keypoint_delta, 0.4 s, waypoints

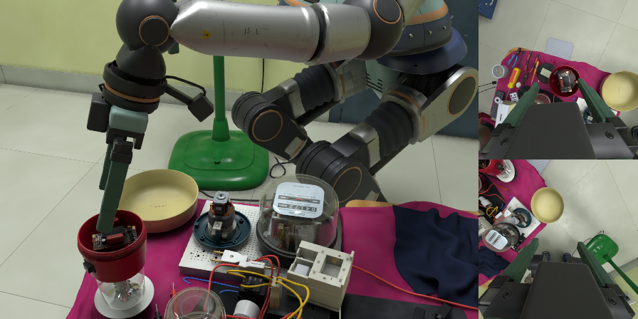R -133 268 782, 0 100 0, -50 0 87, 80. L -169 366 459, -32 94 -14, -22 7 97, 80. Camera 586, 0 55 83, 100 0 0

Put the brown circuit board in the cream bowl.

R500500500 L495491508503500509520512513
